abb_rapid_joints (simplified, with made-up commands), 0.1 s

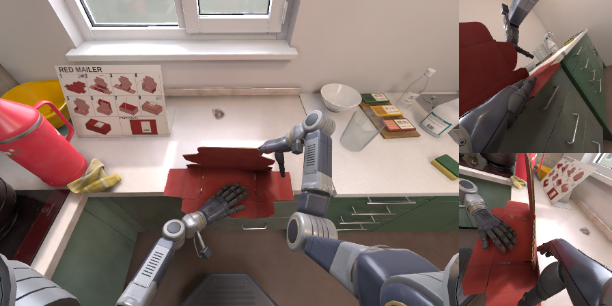R joints -4 36 17 70 27 -105 -57, 502 -139 868, -28 7 -96, 49 87 -8, 96, tips 15 -12 123, 20 106 124, 4 107 125, -12 107 122, -28 105 102. L joints -23 -13 8 81 88 -33 -97, 394 -4 739, 32 -44 -84, -56 63 -54, 30, tips 57 -104 74, 27 -144 97, 4 -153 102, -18 -146 97, -40 -124 83. Torso joints 613. Base. Head 0 52. Camera 107 0 1467, 61 0 -79, 0 -100 0
T_ROB_R: MoveAbsJ [-3.9,35.7,16.8,70.1,26.6,-104.9,-57.4], v10, fine, tool0;
T_ROB_R: g_MoveTo 96.0;
T_ROB_R: Set_thumb [14.8,-12.4,122.9];
T_ROB_R: Set_index [20.0,105.6,124.1];
T_ROB_R: Set_middle [4.0,106.6,125.5];
T_ROB_R: Set_ring [-12.5,106.7,121.7];
T_ROB_R: Set_little [-28.3,104.5,102.2];
T_ROB_L: MoveAbsJ [-23.2,-13.1,7.6,80.8,88.4,-33.1,-97.0], v10, fine, tool0;
T_ROB_L: g_MoveTo 29.9;
T_ROB_L: Set_thumb [56.8,-103.5,74.4];
T_ROB_L: Set_index [26.7,-143.7,96.9];
T_ROB_L: Set_middle [4.4,-153.1,102.2];
T_ROB_L: Set_ring [-18.0,-145.5,96.7];
T_ROB_L: Set_little [-40.4,-124.2,83.2];
Set_torso [613.0];
Set_base [0.0,0.0,0.0];
Set_head [0.0,52.0];

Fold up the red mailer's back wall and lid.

T_ROB_R: MoveAbsJ [-4.6,31.7,14.7,76.2,26.1,-103.1,-63.1], v300, fine, tool0;
T_ROB_R: Set_thumb [14.9,-11.8,123.2];
T_ROB_R: Set_index [21.4,104.9,124.6];
T_ROB_R: Set_middle [4.0,105.8,125.4];
T_ROB_R: Set_little [-28.2,104.5,102.2];
T_ROB_L: MoveAbsJ [-23.6,-12.5,8.1,79.9,86.1,-33.7,-94.0], v80, fine, tool0;
T_ROB_L: g_MoveTo 28.7;
T_ROB_L: Set_thumb [55.0,-104.3,74.3];
T_ROB_L: Set_index [26.7,-143.6,96.9];
T_ROB_L: Set_middle [4.5,-151.5,104.1];
T_ROB_L: Set_ring [-18.0,-140.5,102.7];
T_ROB_L: Set_little [-40.4,-116.7,91.7];
